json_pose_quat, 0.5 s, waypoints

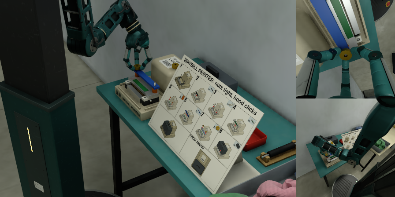R 382 -18 134, 0 0 -100, -19 98 0, 26, tips 0 -21 152, 19 11 153, -17 10 152. Base. Camera -843 -955 994, 68 49 -55, 59 -81 0
{"arm": {"position": [0.382, -0.018, 0.134], "rotation": [0.001, 0.096, -0.995, -0.002], "gripper": 0.026, "thumb": [0.000, -0.021, 0.152], "index": [0.019, 0.011, 0.153], "middle": [-0.017, 0.010, 0.152]}, "base": [0.000, 0.000, 0.000]}

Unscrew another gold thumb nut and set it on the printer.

{"arm": {"position": [0.381, -0.019, 0.134], "rotation": [0.000, 0.577, -0.816, -0.004], "gripper": 0.010, "thumb": [0.000, -0.019, 0.152], "index": [0.017, 0.010, 0.152], "middle": [-0.016, 0.010, 0.152]}}
